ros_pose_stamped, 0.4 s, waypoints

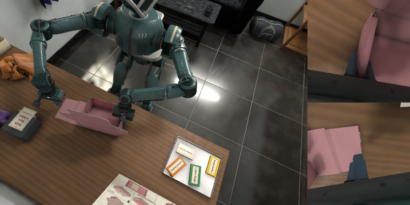R 543 -258 62, 0 0 -100, 17 -99 0, 0. L 518 108 20, 39 3 -92, 9 -100 1, 9. Base. Camera 850 302 974, -49 -7 -87, -33 94 11
right_pose: {position: {x: 0.5425, y: -0.2577, z: 0.0615}, orientation: {x: 0.996, y: 0.084, z: -0.001, w: 0.000}}
right_gripper: {position: 0.0000}
left_pose: {position: {x: 0.5178, y: 0.1082, z: 0.0201}, orientation: {x: -0.979, y: -0.047, z: -0.199, w: 0.006}}
left_gripper: {position: 0.0093}
base: {forward: 0.0000, left: 0.0000, turn_left: 0.000}

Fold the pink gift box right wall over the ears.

right_pose: {position: {x: 0.5503, y: -0.2836, z: 0.0107}, orientation: {x: 0.995, y: 0.097, z: -0.001, w: 0.000}}
left_pose: {position: {x: 0.5153, y: 0.1084, z: -0.0032}, orientation: {x: -0.975, y: -0.048, z: -0.217, w: 0.009}}
left_gripper: {position: 0.0079}
base: {forward: 0.0002, left: 0.0000, turn_left: 0.000}
